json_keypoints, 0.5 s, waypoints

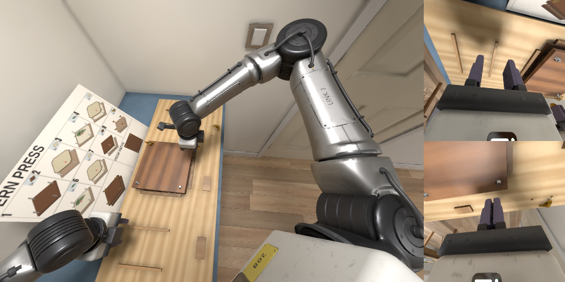R 446 -144 113, 0 0 -100, 71 -71 0, 3. L 363 193 113, 0 0 -100, 71 -71 0, 40. Base. Camera 209 -42 605, 36 -31 -88, -65 -76 0
{"right": {"points": [446.2, -143.6, 233.2, 438.0, -136.0, 113.2, 454.0, -151.9, 113.2]}, "left": {"points": [363.0, 192.7, 233.2, 383.9, 171.4, 113.2, 341.5, 213.8, 113.3]}, "base": [0.0, 0.0, 0.000]}

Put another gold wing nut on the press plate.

{"right": {"points": [379.3, -31.6, 241.0, 371.8, -24.5, 121.0, 386.0, -38.6, 120.9]}, "left": {"points": [363.0, 192.7, 233.2, 384.1, 171.4, 113.2, 341.6, 213.8, 113.3]}, "base": [0.1, -0.1, 0.000]}
